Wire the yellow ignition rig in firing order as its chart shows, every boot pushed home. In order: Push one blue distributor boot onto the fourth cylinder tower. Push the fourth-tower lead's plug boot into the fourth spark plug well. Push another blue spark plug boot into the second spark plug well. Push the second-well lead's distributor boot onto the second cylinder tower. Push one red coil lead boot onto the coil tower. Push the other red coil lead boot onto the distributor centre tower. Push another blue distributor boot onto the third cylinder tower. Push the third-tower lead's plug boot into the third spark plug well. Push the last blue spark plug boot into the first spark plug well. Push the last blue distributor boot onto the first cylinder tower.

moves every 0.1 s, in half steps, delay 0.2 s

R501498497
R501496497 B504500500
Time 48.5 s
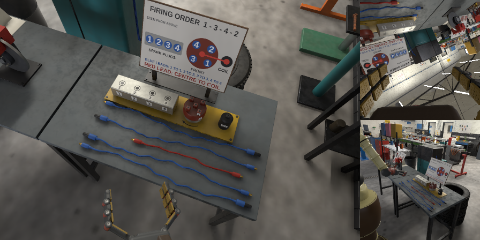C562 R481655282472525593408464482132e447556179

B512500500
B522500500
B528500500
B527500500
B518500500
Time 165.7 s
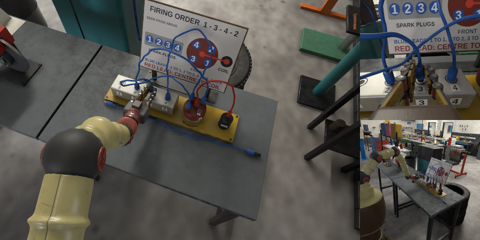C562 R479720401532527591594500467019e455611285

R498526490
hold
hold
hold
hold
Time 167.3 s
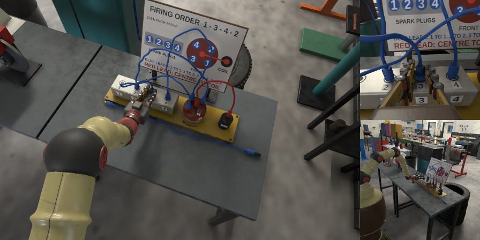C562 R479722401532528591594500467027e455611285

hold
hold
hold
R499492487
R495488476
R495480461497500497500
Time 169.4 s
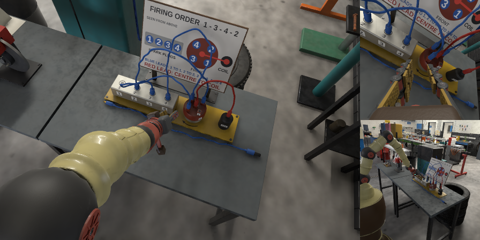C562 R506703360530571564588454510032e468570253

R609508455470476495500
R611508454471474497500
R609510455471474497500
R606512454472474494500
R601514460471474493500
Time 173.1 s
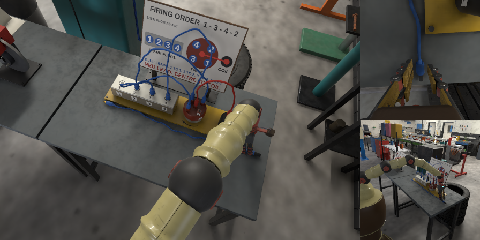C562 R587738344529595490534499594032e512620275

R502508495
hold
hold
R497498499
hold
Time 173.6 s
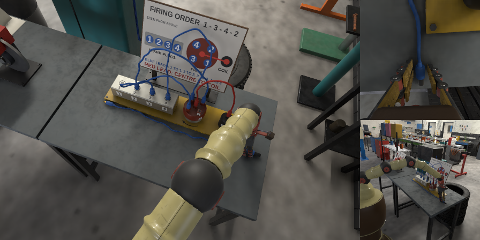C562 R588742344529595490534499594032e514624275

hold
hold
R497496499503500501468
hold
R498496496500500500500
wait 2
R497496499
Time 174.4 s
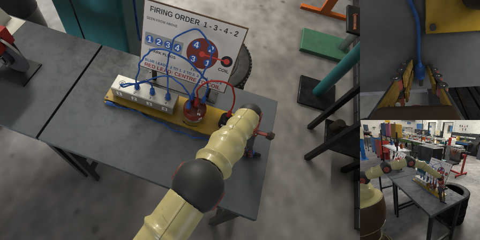C562 R588742344528595491534499594032e514624275

hold
hold
hold
hold
hold
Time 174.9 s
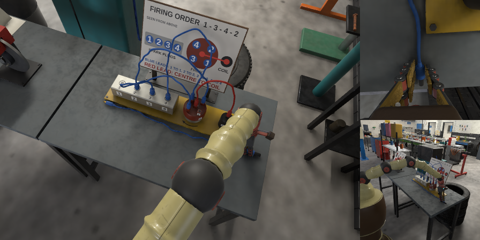C562 R588742344528595491534499594021e514624275

hold
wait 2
R497494497
hold
hold
R499494498
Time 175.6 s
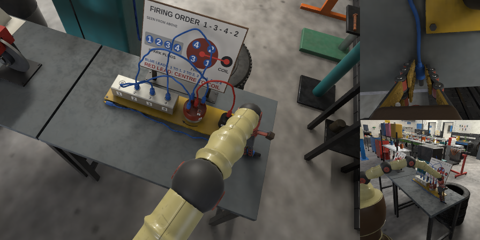C562 R588742344528595491534499594020e514624275

hold
R497492499
R497484497
R497470497
R496446495503504501500
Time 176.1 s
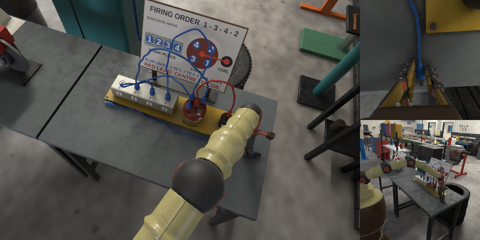C562 R588741344528595491534499594020e514623275

R492426492504508500500
R488404486507514501500
R483392479510520504500
R480384474513526505500
R479386470516532506500
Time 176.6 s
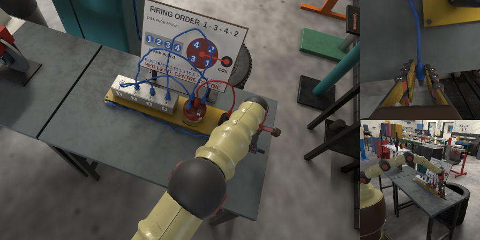C562 R586722341527596494543494590020e511607269

R477386471516534506500
R477386471518532508500
R477384471518532508500
R477384471518532508500
R477384471520532507500
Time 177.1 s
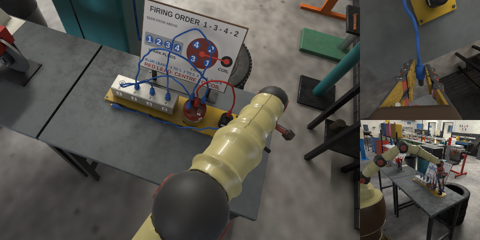C562 R582696334522598501564484575020e506589259

R477386471519532505500
R477384471520532507500
R475384471522532506500
R477384471522532506500
R477384471522532506500
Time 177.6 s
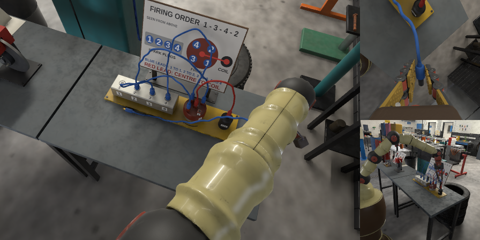C562 R577666327519597514584477550020e497570243

R477384471525530507500
R474386469525530507500
R472390464523530508500
R467394457523530508500
R462400451524528510500
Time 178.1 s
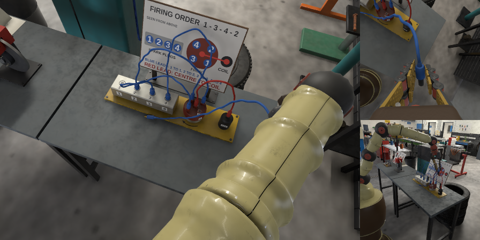C562 R571637319520594529595474519020e485557226

R455404445522528510500
R451408440522528510500
R449410441522528510500
R445414445522526512500
R437418453522524512500
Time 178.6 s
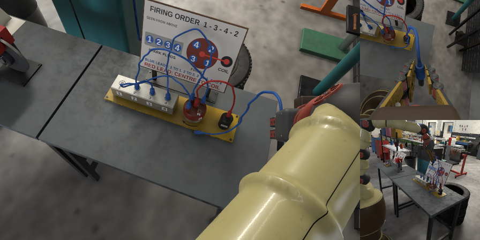C562 R561612306522588543598481488020e469548207

R428430467522522512500
R422442480521518515500
R425458496518518518500
R434472508517518521500
R447488518518520523500
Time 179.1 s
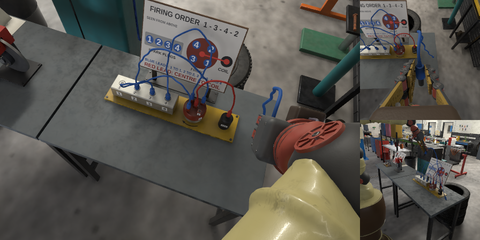C562 R543594296522581555594498466020e451544190

R456496525519524525500
R454500530519524525500
R446500537521520524500
R433502547523516523500
R422506556524512522500
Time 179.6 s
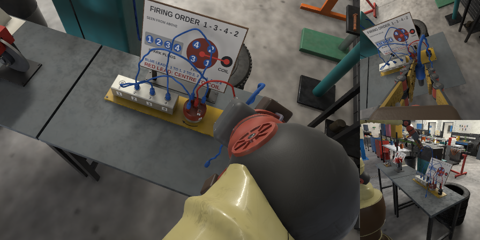C562 R528593304517575564582526448020e444545183

R414510564524508521500
R411516567523504519500
R412524569520498516500
R413534566516496513500
R417540565515494509500
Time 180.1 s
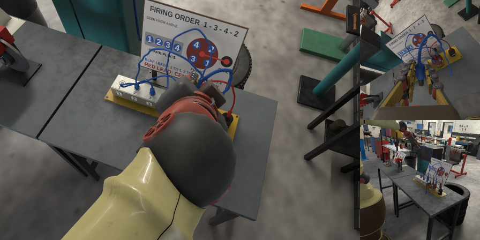C562 R506597321510564576571549449020e444545180

R417544565512492508500
R418546562510490504500
R418546564509490501500
R418548564507490497500
R420550563506490493500
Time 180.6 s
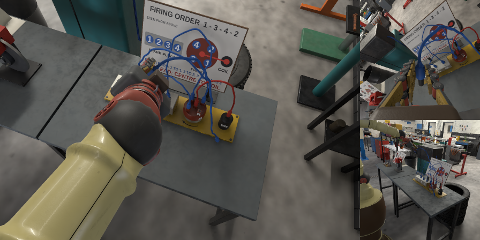C562 R486608337503558582570557457020e448545184

R424556562505490491500e513500564
R427560558502490490500e510502572
R431566557501490487500e506508578
R432568556499490483500
R433570558499492481500
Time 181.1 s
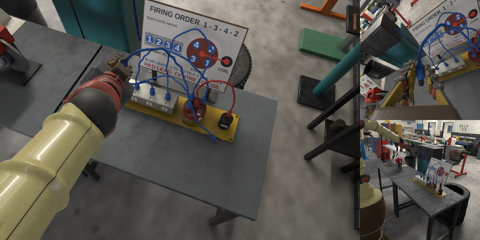C562 R464626356501556583577552464020e452546202

R433570558500492480500
R433570558500492478500
R432566556502490478500
R437570557503490475500
R441574557505492474500
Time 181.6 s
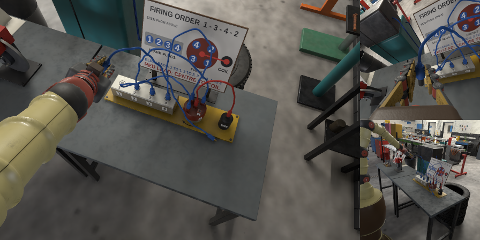C562 R447646371505556583588537469020e448550224

R454580556505494474500
R467584557505494474500
R482590555505496474500
R494594554506498474500
R501598554507498475500
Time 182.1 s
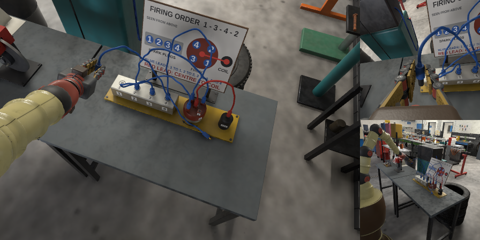C562 R437666385513553584595519474020e442560244

R504600552507500475500
R509598553510502478500
R512596556514504481500
R519590557516506487500
R524582557518506490500
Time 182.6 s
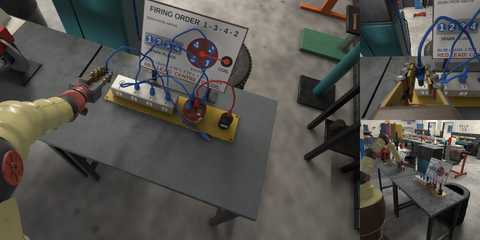C562 R437692400524544587596501473020e435580268

R526568548517506495500
R524552538516506496500
R517534521510504498500
R510520509506502500500
hold
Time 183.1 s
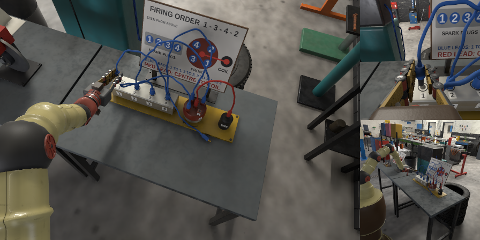C562 R442711413532530590594500467020e433605285

R504498498
hold
hold
hold
hold
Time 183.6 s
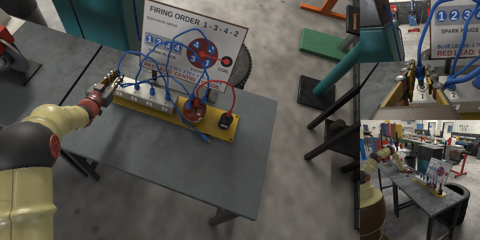C562 R443713414532529590594500467020e433609287

R503496497
R505496496
hold
hold
hold
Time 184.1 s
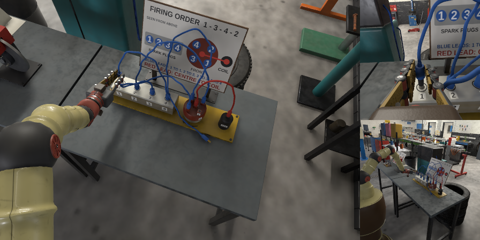C562 R443713414532529590594500467020e433609287

R501498497
R503502497
R503510497501500502500
R503516497
R503518497
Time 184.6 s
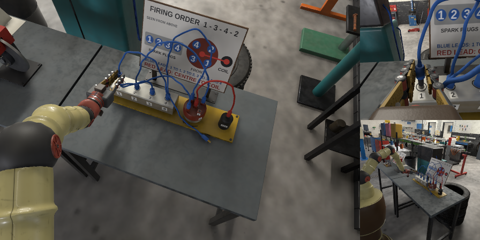C562 R444715414532529590594501467020e433610287

R501518497
R501518497498500501500
R500520496
R500526494
R499530492496500502500
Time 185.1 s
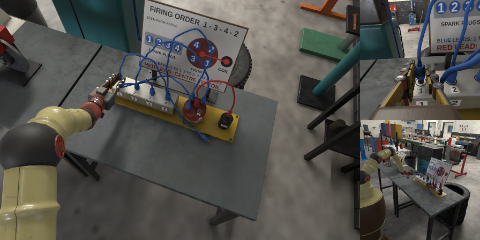C562 R444719414532529590594501466020e433614289

R499532492
R498538490
R498532490
R498526490493498503500
hold
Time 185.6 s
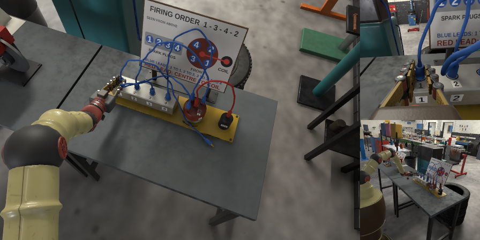C562 R444723414532528590594501466020e433618290

hold
R501508493494498502500
R501494497498498501500
R501490497
R501490497
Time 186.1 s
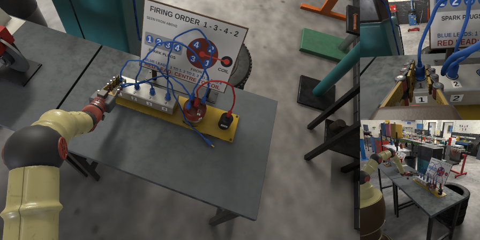C562 R444723414532529590594501467020e433618290

hold
hold
R501490497500500500511
hold
hold
hold
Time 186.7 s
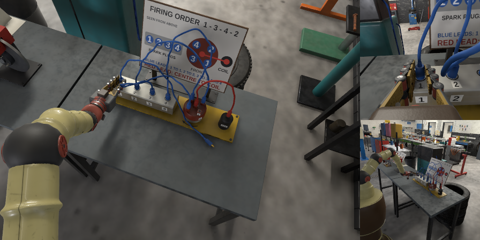C562 R444723414531530590594501467020e433617290

hold
hold
hold
hold
hold
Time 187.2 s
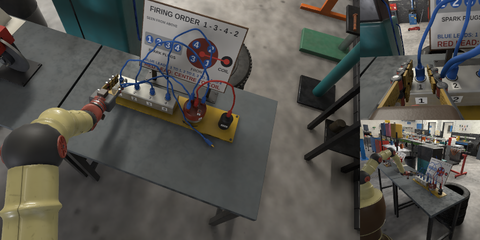C562 R444722414531529590594501467032e433616290

R498492486
R494488474
R486480456
R481476443500500500496
R481470428
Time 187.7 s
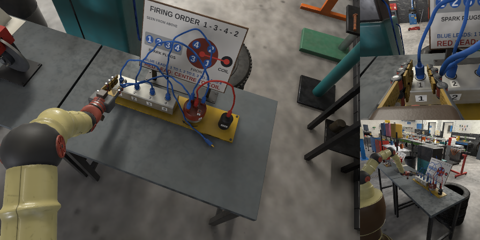C562 R443722412531530590594501467032e433614289

R485466422495500498500
R498462421487496495500
R512458426480492493500
R531458429472488494500
R543458432466486492500
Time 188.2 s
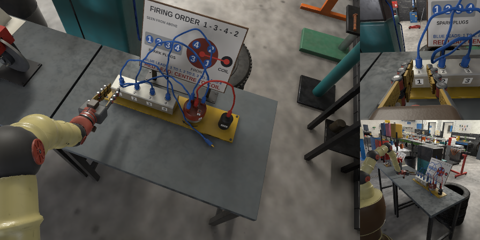C562 R439714394530533590595498469028e430600280

R552458433466484490500
R560462432463484489500
R572470438464484491500
R583478444465482493500
R596494449463482494500
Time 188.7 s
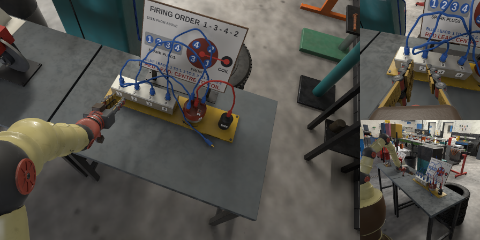C562 R452704375522557579597482486028e444575261

R607502456463482494500
R612508458464480496500
R615506459466478497500
R616506456467478499500
R615510454467478499500
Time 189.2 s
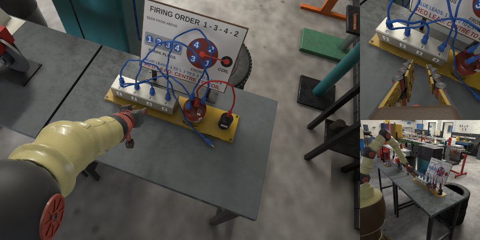C562 R474704365514577563597477507028e458569255

R614514457467478499500
R612516467466478497500
R608518479467478494500
R602522490468478491500
R596526501469476489500
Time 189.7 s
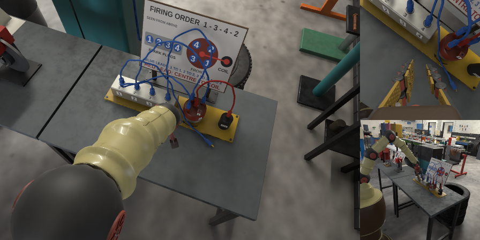C562 R505708355503593537592482536028e477573257

R593530509469476487500
R590534513468478485500
R584536515468480485500
R571542510468480485500
R557546502468482485500
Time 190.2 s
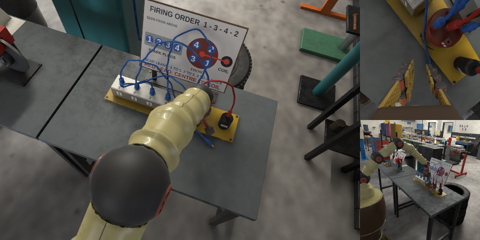C562 R527715357506599513581487557028e486586268

R539546495470484486500
R525542492476486488500
R514532492482490492500
R508522492489494494500
R502510495494496496500
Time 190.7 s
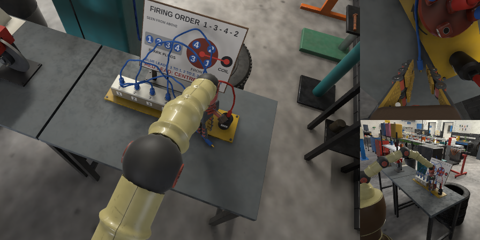C562 R540728358517598486569498572028e491609282

hold
hold
hold
R501498497
hold
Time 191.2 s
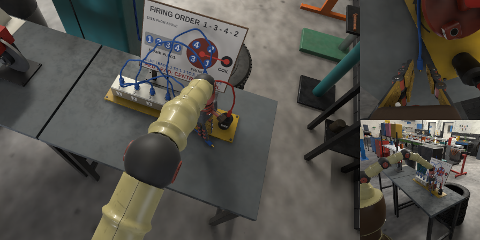C562 R541730357519597483567500574028e491611283

hold
R499498498
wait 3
R502506495503502501500
R505518491503502503500
R508532488504502505500
R511540489506500504500
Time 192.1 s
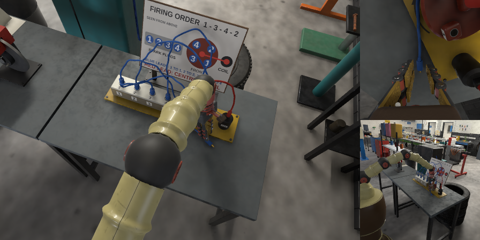C562 R541732357518597483568500573028e491612283

R511542489
R507536491503500501500
R502522495
R500508496
hold
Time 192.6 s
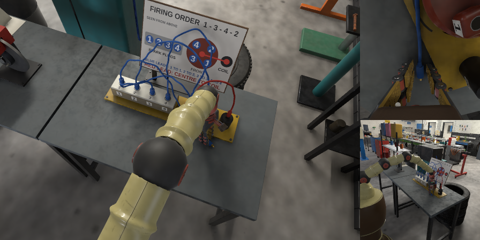C562 R543743355516598486568500573028e495617284

R500500496
hold
hold
R500500496500500500473
hold
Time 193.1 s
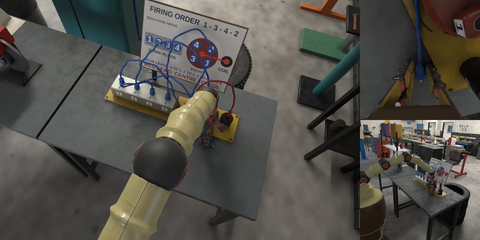C562 R543743355516598486568499573027e495617284

hold
hold
hold
hold
hold
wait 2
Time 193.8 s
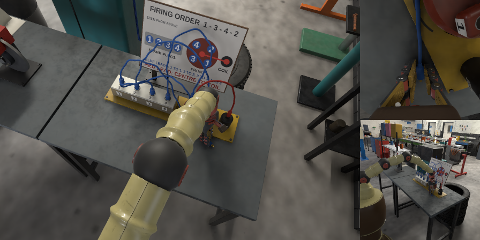C562 R543743355515598486568500573016e495617284

hold
hold
hold
R501486497
R499472498
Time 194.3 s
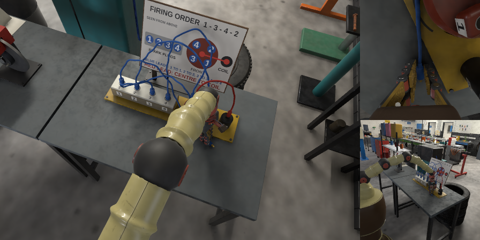C562 R543743355516598486568500573015e495617284

R498452496503504497500
R494440496506506493500
R491434495511508489500
R488436496515512485500
R483442496521514483500
